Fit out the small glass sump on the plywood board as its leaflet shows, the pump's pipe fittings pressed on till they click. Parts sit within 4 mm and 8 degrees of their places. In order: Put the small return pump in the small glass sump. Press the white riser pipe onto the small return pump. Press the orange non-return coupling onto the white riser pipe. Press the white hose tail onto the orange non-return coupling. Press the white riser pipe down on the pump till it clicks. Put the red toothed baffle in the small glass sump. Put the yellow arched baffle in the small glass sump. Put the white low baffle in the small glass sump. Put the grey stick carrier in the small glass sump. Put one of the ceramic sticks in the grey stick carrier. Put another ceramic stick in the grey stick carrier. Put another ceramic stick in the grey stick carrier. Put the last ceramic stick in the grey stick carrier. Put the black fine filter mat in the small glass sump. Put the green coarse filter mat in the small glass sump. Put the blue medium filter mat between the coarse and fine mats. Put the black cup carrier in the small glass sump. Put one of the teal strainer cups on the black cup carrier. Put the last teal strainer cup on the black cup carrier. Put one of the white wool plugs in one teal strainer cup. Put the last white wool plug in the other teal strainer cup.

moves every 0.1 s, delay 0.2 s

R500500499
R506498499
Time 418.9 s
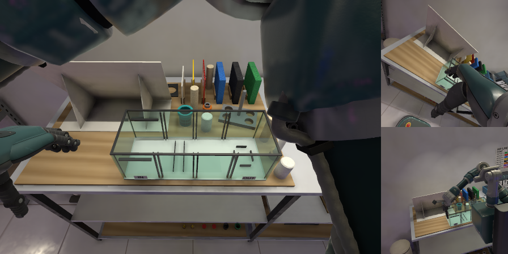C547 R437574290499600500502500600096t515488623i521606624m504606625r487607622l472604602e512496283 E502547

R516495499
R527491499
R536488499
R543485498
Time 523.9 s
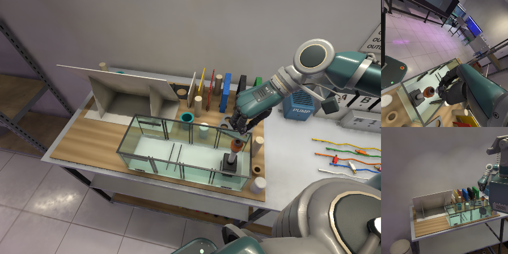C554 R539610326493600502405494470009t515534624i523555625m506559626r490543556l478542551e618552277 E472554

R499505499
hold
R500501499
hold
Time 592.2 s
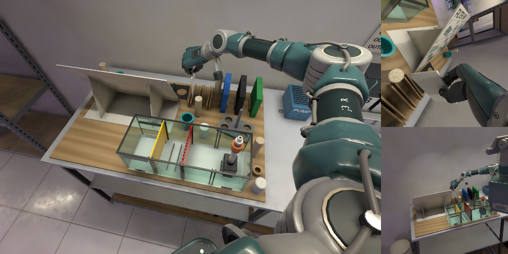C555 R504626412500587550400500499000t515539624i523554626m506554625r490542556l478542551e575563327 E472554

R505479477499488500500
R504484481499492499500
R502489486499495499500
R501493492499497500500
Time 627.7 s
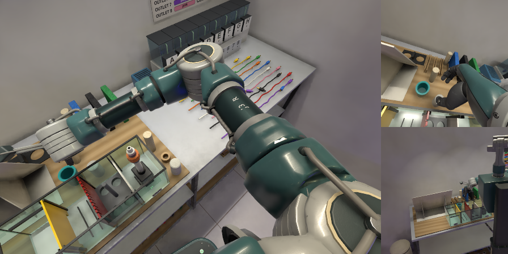C554 R406628319472595488457499590045t515517625i524577625m506577625r490540566l479539560e507568331 E472554

R466507523496512511500
R470512520497511510500
R478519514499509508500
R488521508500506506500
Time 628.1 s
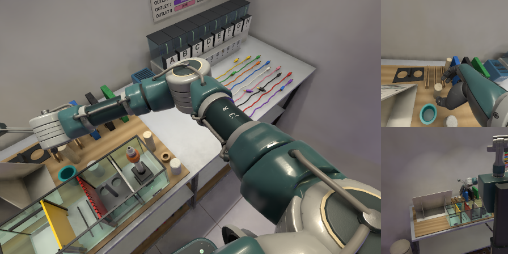C554 R392631329455589488473500596045t515517625i524577625m506577625r490540566l479539560e501575326 E472554

R495519502500503503500
R499513500
R500507499e498502498
R500504499e499500499
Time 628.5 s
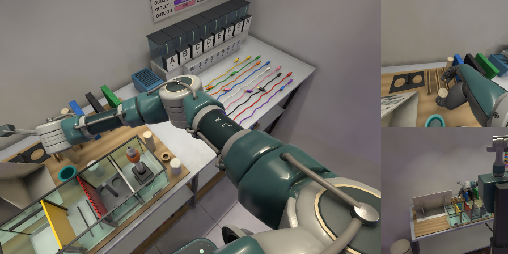C554 R388639332450586490479499598045t515517625i524577625m506577625r490540566l479539560e499581323 E472554

Re499498500
hold
hold
hold
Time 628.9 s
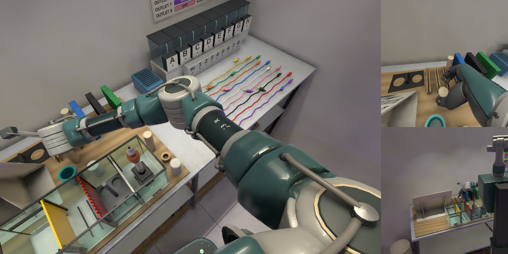C554 R388640332450586490479499598045t515517625i524577625m506577625r490540566l479539560e498580323 E472554

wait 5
R502506499500501500500
R503512500
R503515500
R501513500
R500511499
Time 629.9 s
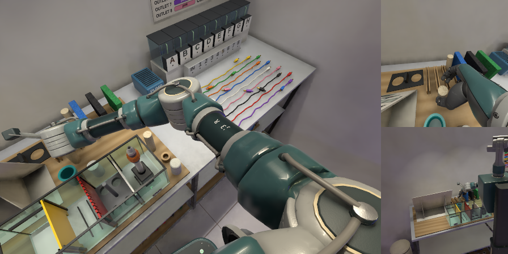C554 R389643332450586491480499598045t515517625i524577625m506577625r490540566l479539560e499583322 E472554

R500507498
R500503498
hold
R500500499
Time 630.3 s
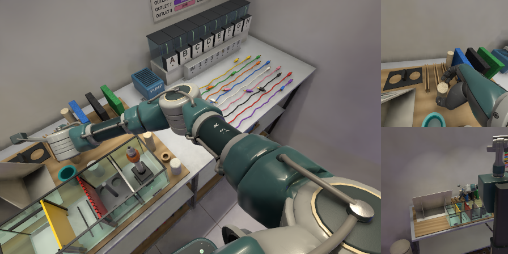C554 R389647332450586491480499598045t515517625i524577625m506577625r490540566l479539560e498585321 E472554

Rt500504500i500497500m500497500
Rt500506500i500495500m500495500
Rt500506500i500495500m500495500
Rt500505500i500495500m500495500
Rt500505500i500495500m500495500
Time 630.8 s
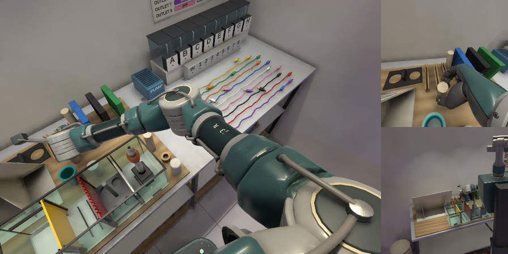C554 R389647332450586491480499598037t515521625i524573625m506573625r490540566l479539560e498585321 E472554

Rt500505500i500495500m500495500
Rt500505500i500495500m500495500
Rt500500499i499497500m500500499
Rt501508498i499497499m500497498l500500499
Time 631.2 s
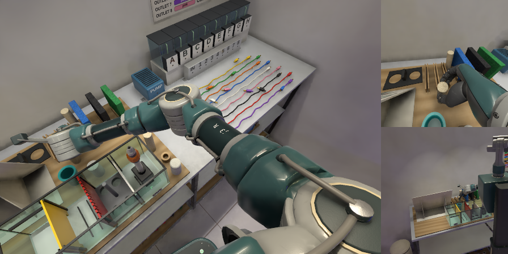C554 R389647332450586491480499598028t515525625i524567626m506568626r490540566l479539560e498585321 E472554

Rt501515496i499495498m500494497r500500497l500500497
Rt502520495i499492498m500491498
Ri499492498r500500497l501500497
Rt501517495m499491497r500500497l501501497
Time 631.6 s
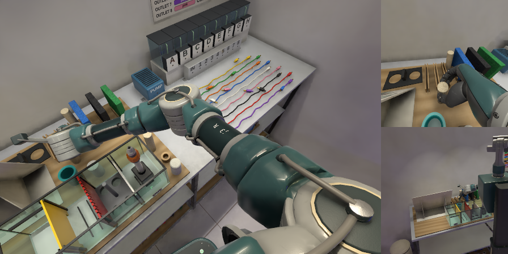C554 R389647332450586491480499598026t515527624i524567625m507568625r490540564l479539558e498585321 E472554

Rr500500497
Rr500500497l500500498
R500498499r500500497l500500498
R500493499
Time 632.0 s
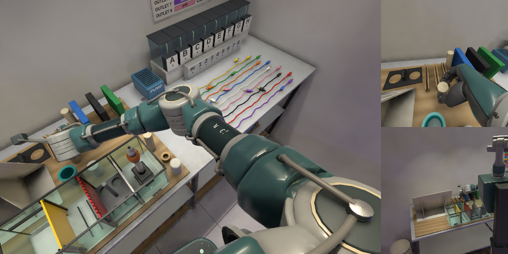C554 R389647332450586491480499598025t515527624i524567625m506567625r491540560l479540554e498585321 E472554

R500486499
R501477498r499501498l500501498e501487506
R502469497500501500500e502482508
R506461495e505479510
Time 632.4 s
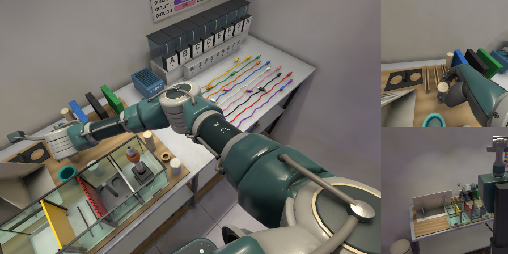C554 R389642332450586491480499598025t515527624i524567625m506567625r490540558l479540552e499582323 E472554

R509455492500502500500r500502499l500501499e508477511
R515453487
R520457482500502499500
R526463477500502499500
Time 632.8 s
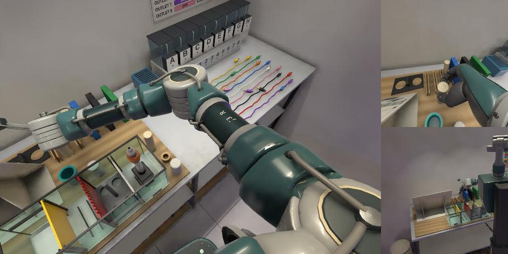C554 R393624329450586492482499598025t515527624i524567625m506567625r490542556l478541551e502573327 E472554

R531470473500502500500e515486509
R535477471500503500500e515488508
R537483469e514492506
R537487468499502499500e514497505
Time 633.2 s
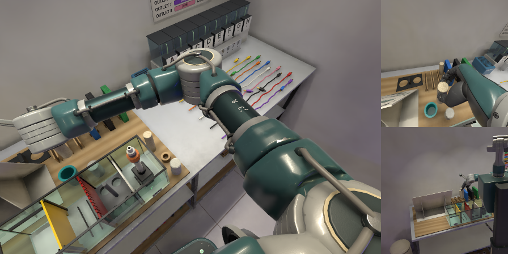C554 R406611319449586494486499599025t515527624i524567625m506567625r490542556l478542551e509567331 E472554

R538491468500502499500e512499504
R537502469500502499500e510505502
R532514471500502500500e507511500
R520527480
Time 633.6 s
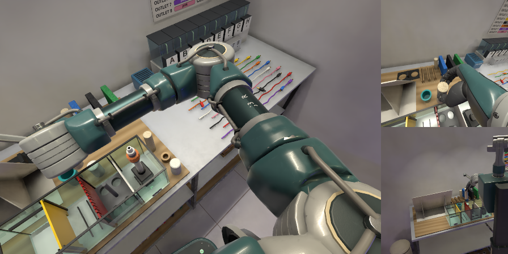C554 R421607307449586496489499599025t515527624i524567625m506567625r490542556l478542551e514567333 E472554

R509534490
R502532497
R500525498e502511498
R500516498
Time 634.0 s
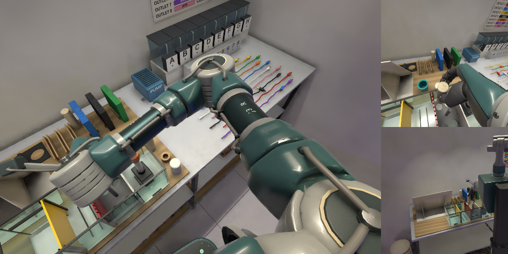C554 R427620302449586496490499599025t515527624i524567625m506567625r490542556l478542551e516575332 E472554

R500509498
R500505498
hold
R499501499
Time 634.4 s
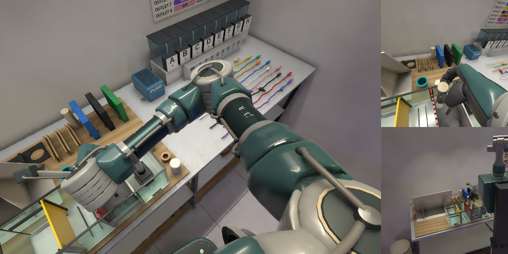C554 R427625302449586496490499599025t515527624i524567625m506567625r490542556l478542551e516577332 E472554

hold
hold
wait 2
R499503498500500499500
R499506498
